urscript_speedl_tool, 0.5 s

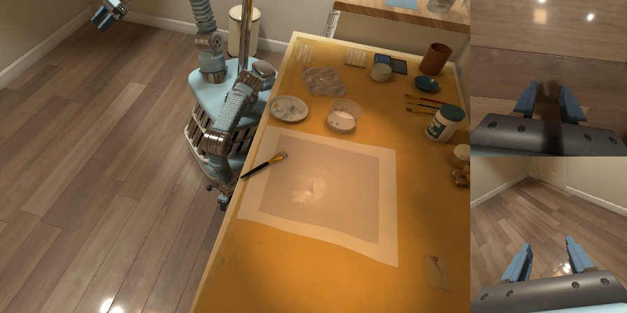R -505 682 1266, -66 57 -49, -60 0 80, 60. L 27 1488 952, -2 100 1, 36 0 93, 41. Camera 1580, 4 75 66, 100 -5 0

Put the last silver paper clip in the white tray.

speedl(in_tool([0.000, -0.001, 0.000, 0.00, 0.00, 0.00]), a=5) # right
rq_move(92) # right
speedl(in_tool([-0.147, 0.125, 0.055, 0.00, -0.01, 0.21]), a=5) # left
rq_move(143) # left
